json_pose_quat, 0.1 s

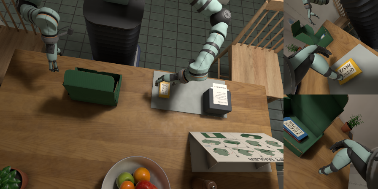R 430 -200 136, -8 1 -100, 100 -2 -8, 68, tips 13 -1 104, 18 80 106, 3 79 105. L 437 319 94, 0 -2 -100, -11 99 -2, 71, tips 12 3 105, 18 -81 105, 3 -81 106. Base. Camera 849 133 977, -35 8 -93, -11 99 12
{"right": {"position": [0.430, -0.200, 0.136], "rotation": [0.032, -0.713, -0.700, 0.027], "gripper": 0.068, "thumb": [0.013, -0.001, 0.104], "index": [0.018, 0.080, 0.106], "middle": [0.003, 0.079, 0.105]}, "left": {"position": [0.437, 0.319, 0.094], "rotation": [0.002, -0.053, 0.999, -0.008], "gripper": 0.071, "thumb": [0.012, 0.003, 0.105], "index": [0.018, -0.081, 0.105], "middle": [0.003, -0.081, 0.106]}, "base": [0.000, 0.000, 0.000]}

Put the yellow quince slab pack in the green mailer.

{"right": {"position": [0.431, -0.200, 0.135]}, "left": {"position": [0.438, 0.329, 0.092], "rotation": [-0.002, -0.033, 0.999, -0.003], "middle": [0.003, -0.082, 0.106]}}
